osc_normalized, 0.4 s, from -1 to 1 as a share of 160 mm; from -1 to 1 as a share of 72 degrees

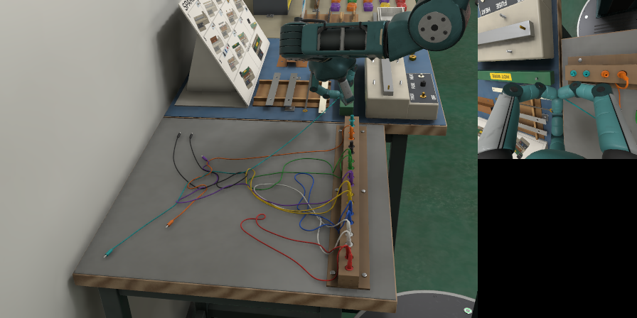R 278 -212 77, -23 -33 -91, 53 74 -41, 3, tips 0 -8 136, 9 5 136, -9 5 137. Base. Camera 289 978 677, 16 -83 -54, -99 -16 -6

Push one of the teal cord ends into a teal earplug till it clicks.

[-0.120, 0.118, -0.058, 0.000, 0.000, 0.000, 1.00, 0.000, 0.000, 0.000, 0.000, 0.000, 0.000, 0.000, 0.000, 0.000, 0.000, 0.000, 0.000]
